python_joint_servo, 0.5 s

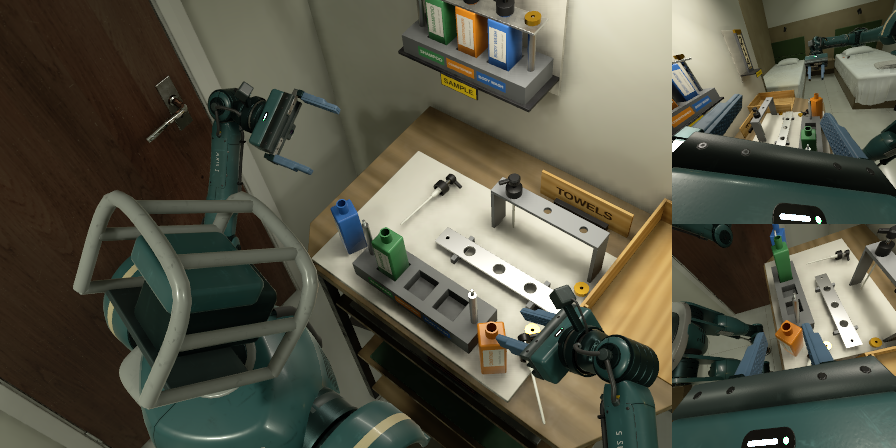R joints 50 79 -48 117 -51 64 -60, 383 -212 226, 6 80 -60, 100 -7 0, 50. L joints 31 27 20 102 -70 97 -64, 441 244 340, 19 -98 -7, -90 -15 -40, 110. Torso joints 406. Base. Camera -20 -464 1203, 32 51 -80, 66 -72 -20
right.servo_j([0.869, 1.385, -0.836, 2.035, -0.886, 1.114, -1.050])
right.gripper.move(0.050)
left.servo_j([0.537, 0.480, 0.348, 1.789, -1.214, 1.698, -1.115])
left.gripper.move(0.110)
torso.move(0.406)
base.move(0.000, 0.000, 0.000)

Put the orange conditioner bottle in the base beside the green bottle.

right.servo_j([0.839, 1.322, -0.874, 2.048, -0.970, 1.061, -1.027])
